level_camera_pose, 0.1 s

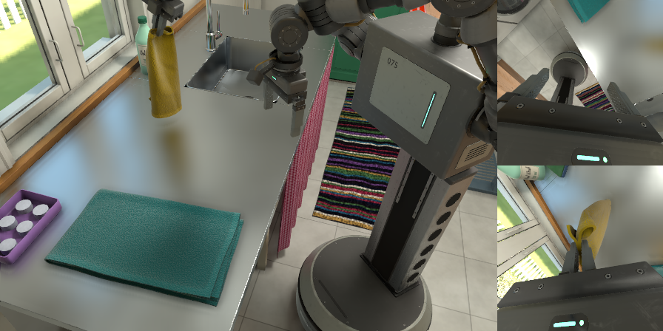R -266 485 1128, -33 92 21, 78 39 -48, 8. L 78 522 740, 0 100 0, -46 0 89, 110. Camera 821, 0 67 74, 100 -1 0
R433621532467592521578539452008 L519630435500600500454500589110

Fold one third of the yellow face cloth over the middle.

R433621532467592521578539452004
